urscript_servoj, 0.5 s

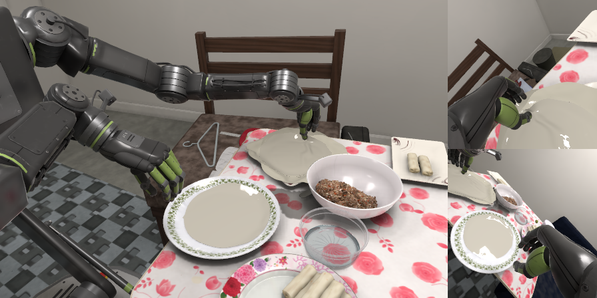R joints 78 0 -96 116 -148 97 -84, 361 124 143, 14 3 -99, 94 29 14, 30, tips 15 24 125, 21 69 125, 4 69 125, -12 70 122, -28 72 109. L joints 38 43 -21 60 6 -78 72, 536 598 37, 2 10 -100, -25 -96 -10, 28, tips 15 -25 124, 21 -69 125, 4 -68 125, -12 -69 122, -27 -70 109. Torso joints 316. Camera 702 -249 525, -40 75 -53, 90 42 -9
servoj([1.3667, 0.0025, -1.6770, 2.0231, -2.5863, 1.6902, -1.4603]) # right
rq_move(176) # right
set_thumb([0.015, 0.024, 0.125]) # right
set_index([0.021, 0.069, 0.125]) # right
set_middle([0.004, 0.069, 0.125]) # right
set_ring([-0.012, 0.070, 0.122]) # right
set_little([-0.028, 0.072, 0.109]) # right
servoj([0.6688, 0.7564, -0.3625, 1.0507, 0.1046, -1.3678, 1.2587]) # left
rq_move(180) # left
set_thumb([0.015, -0.025, 0.124]) # left
set_index([0.021, -0.069, 0.125]) # left
set_middle([0.004, -0.068, 0.125]) # left
set_ring([-0.012, -0.069, 0.122]) # left
set_little([-0.027, -0.070, 0.109]) # left
set_torso([0.316])

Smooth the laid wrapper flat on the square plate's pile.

rq_move(175) # right
set_thumb([0.015, 0.025, 0.125]) # right
servoj([0.7177, 0.7867, -0.3468, 1.0031, 0.1274, -1.3425, 1.1857]) # left
set_thumb([0.015, -0.024, 0.124]) # left
set_index([0.021, -0.068, 0.125]) # left
set_middle([0.005, -0.068, 0.125]) # left
set_little([-0.027, -0.071, 0.109]) # left
